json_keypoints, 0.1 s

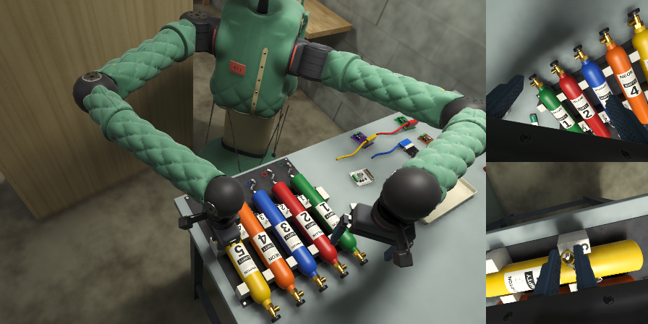R 842 111 73, 0 0 -100, -70 -71 0, 19. L 826 426 222, 0 0 -100, 0 -100 0, 110. Camera 1208 184 832, -65 -8 -76, -26 96 12
{"right": {"points": [842.7, 110.4, 192.8, 856.0, 124.4, 72.8, 829.0, 96.9, 72.8]}, "left": {"points": [826.3, 425.6, 341.9, 826.1, 360.7, 221.9, 826.0, 490.7, 221.9]}}

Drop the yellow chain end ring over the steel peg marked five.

{"right": {"points": [841.9, 111.4, 181.1, 848.7, 118.8, 61.1, 834.6, 104.5, 61.1]}, "left": {"points": [826.1, 425.6, 341.9, 826.1, 360.7, 221.9, 826.0, 490.7, 222.0]}}
